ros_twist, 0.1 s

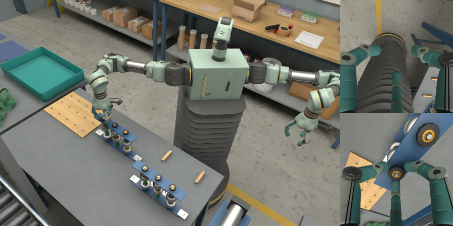R 132 -578 168, 0 0 -100, 78 -62 0, 33, tips 0 -25 146, 21 12 146, -22 11 147. L 376 330 238, 0 0 -100, 100 -9 0, 60, tips 0 37 146, 33 -19 146, -33 -19 147. Base. Camera 1084 -381 1136, -70 10 -70, 10 99 5

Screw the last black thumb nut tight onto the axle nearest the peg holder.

right_twist: {linear: {x: 0.000, y: 0.000, z: 0.000}, angular: {x: 0.00, y: 0.01, z: 0.66}}
right_gripper: {position: 0.035}
right_thumb: {thumb_x: 0.000, thumb_y: 0.000, thumb_z: 0.000}
right_index: {index_x: 0.009, index_y: 0.008, index_z: 0.000}
right_middle: {middle_x: 0.000, middle_y: 0.000, middle_z: 0.000}
left_twist: {linear: {x: 0.000, y: 0.000, z: 0.000}, angular: {x: 0.00, y: 0.00, z: 0.00}}
left_gripper: {position: 0.060}
left_thumb: {thumb_x: 0.000, thumb_y: 0.000, thumb_z: 0.000}
left_index: {index_x: 0.000, index_y: 0.000, index_z: 0.000}
left_middle: {middle_x: 0.000, middle_y: 0.000, middle_z: 0.000}
cmd_vel: {linear: {x: 0.000, y: 0.000}, angular: {z: 0.00}}
